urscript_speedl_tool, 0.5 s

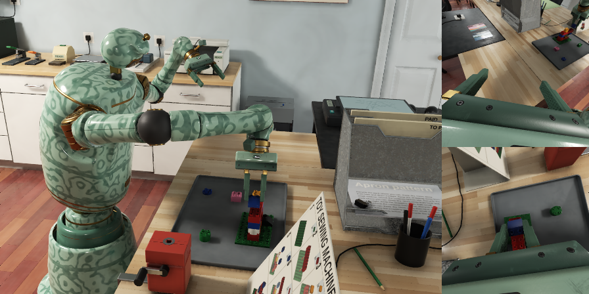R 103 587 1039, -5 88 -48, -99 1 12, 30. L -29 457 1784, 61 56 -57, -73 11 -68, 110. Base. Camera 720, 1 39 92, 100 -2 0

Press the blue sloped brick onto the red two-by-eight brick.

speedl(in_tool([0.004, -0.008, 0.015, -0.05, 0.00, 0.09]), a=5) # right
rq_move(255) # right
speedl(in_tool([0.000, 0.000, 0.000, 0.00, 0.00, 0.00]), a=5) # left
rq_move(0) # left
set_base([0.000, 0.000, 0.000])
